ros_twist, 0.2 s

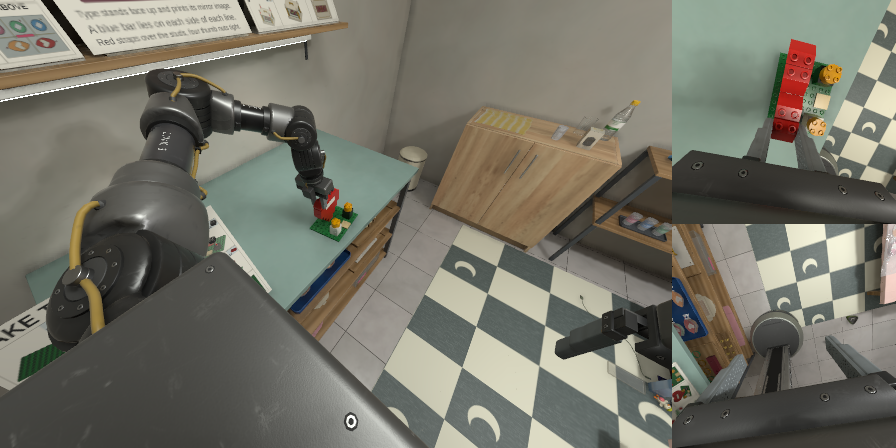R 346 -154 350, 0 0 -100, 0 -100 0, 110. L 517 483 123, 21 4 -98, 18 -98 0, 31. Base. Head 40 47. Camera 111 75 644, 52 43 -74, 64 -77 1

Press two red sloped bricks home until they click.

right_twist: {linear: {x: 0.000, y: 0.000, z: 0.000}, angular: {x: 0.00, y: 0.00, z: 0.00}}
right_gripper: {position: 0.110}
left_twist: {linear: {x: -0.001, y: 0.002, z: 0.030}, angular: {x: 0.00, y: 0.00, z: 0.00}}
left_gripper: {position: 0.000}
cmd_vel: {linear: {x: 0.000, y: 0.000}, angular: {z: 0.00}}
head: {pan: 0.00, tilt: 0.00}
